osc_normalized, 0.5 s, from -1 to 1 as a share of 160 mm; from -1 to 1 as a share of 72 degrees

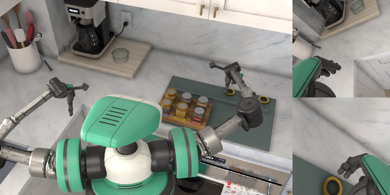R 573 -564 70, -1 1 -100, 83 -56 -2, 62, tips 14 8 124, 23 85 125, 6 85 125, -10 40 66, -21 40 59. L 392 227 222, 0 0 -100, -100 0 0, 96, tips 15 12 123, 21 -106 124, 4 -106 125, -13 -107 122, -28 -104 102. Base. Camera -659 -8 1258, 71 -7 -70, -11 -99 -2

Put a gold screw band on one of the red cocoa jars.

[0.024, -0.064, -0.091, 0.000, -0.001, 0.007, -0.29, 0.000, 0.000, 0.000, 0.000, 0.000, 0.000, 0.000, 0.000, 0.000, 0.000, 0.000, 0.000, 0.000, 0.000, 0.000, 0.000, 0.000, 0.000, 0.000, 0.000, 0.000, -1.00, 0.000, 0.000, 0.000, 0.000, 0.000, 0.000, 0.000, 0.000, 0.000, 0.000, 0.000, 0.000, 0.000, 0.000, 0.000, 0.000, 0.000, 0.000]
